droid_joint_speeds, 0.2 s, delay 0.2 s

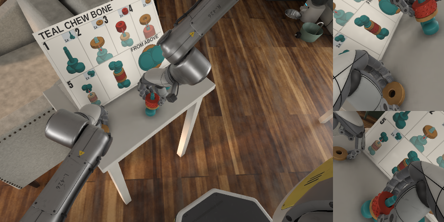R joints 96 19 -111 93 -134 45 -82, 564 83 74, 0 1 -100, 91 42 0, 40, tips 14 23 134, 25 79 135, 6 79 135, -11 74 131. L joints 23 58 -50 111 42 -45 21, 578 277 16, 0 0 -100, -82 58 0, 42, tips 14 -21 134, 26 -80 135, 7 -78 135, -11 -45 61. Torso joints 725. Base. Camera 179 313 691, 43 -33 -84, -53 -84 6

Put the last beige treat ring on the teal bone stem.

[0.03, 0.02, 0.01, 0.03, 0.02, 0.01, 0.00, 0.59, 0.000, 0.000, 0.000, 0.000, 0.000, 0.000, 0.000, 0.000, 0.000, 0.000, 0.010, 0.000, 0.07, 0.15, 0.07, 0.22, 0.11, -0.14, 0.08, 0.74, 0.000, 0.000, 0.000, 0.000, 0.000, 0.000, 0.000, 0.000, 0.000, 0.000, 0.000, 0.000, 0.002, 0.000, 0.000, 0.00]
